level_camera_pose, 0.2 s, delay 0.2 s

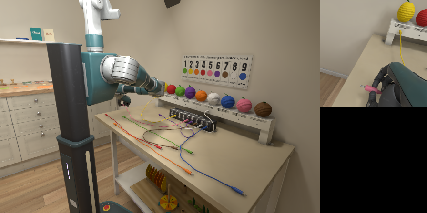R -286 386 1277, -27 89 36, 81 0 59, 1, tips 18 35 106, 19 57 108, 6 45 63, -10 42 56, -22 41 51. Base. Camera 442, 1 29 96, 100 -2 0
R428597569473589536581500559001t500500500i500500500m500500500r500500500l500500500 B500500500

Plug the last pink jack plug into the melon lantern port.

R449592557478589539591504541000t500507497i501493496m500500501r500500499l501500500
